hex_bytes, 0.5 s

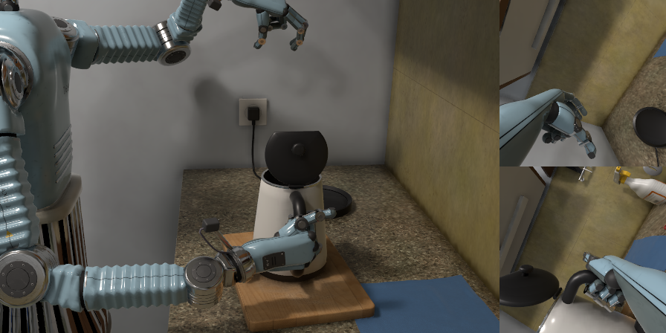R 109 457 965, 16 -24 96, 98 -5 -18, 0, tips 56 137 65, 23 64 60, 6 65 53, -13 63 53, -31 73 66. L 63 209 1380, -3 92 38, -100 -1 -6, 69, tips 16 -46 128, 26 -132 127, 7 -132 127, -9 -63 72, -21 -60 63. Camera 635, 0 36 93, 100 0 0

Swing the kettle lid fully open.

7D78007F18057F57F1FFF8008008008008008008007F48098007F98128008008008027FF7FF8008008015BC800800800800800800800800800800800800800800800
